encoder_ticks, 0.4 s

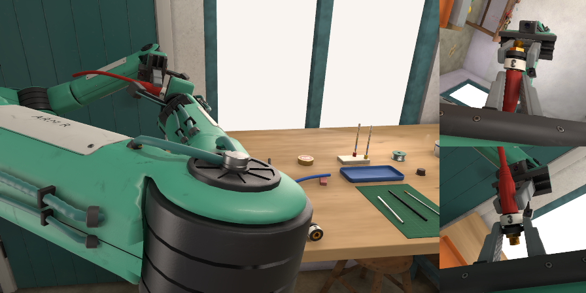R joints 8 85 -16 132 42 4 -32, 525 -261 1055, 69 72 1, 24 -24 94, 28. L joints 70 -8 -51 60 124 -91 36, 525 -223 1068, -72 -65 -25, -3 -33 94, 21. Torso joints 556. Camera -45 -733 1208, 80 47 -36, 50 -87 -1
2139,3016,1861,3551,2528,2097,1687,28,2845,1959,1473,2732,3457,1010,2453,21,556

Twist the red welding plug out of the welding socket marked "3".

2138,3012,1862,3550,2528,2098,1686,0,2713,1970,1534,2797,3534,1128,2576,0,556
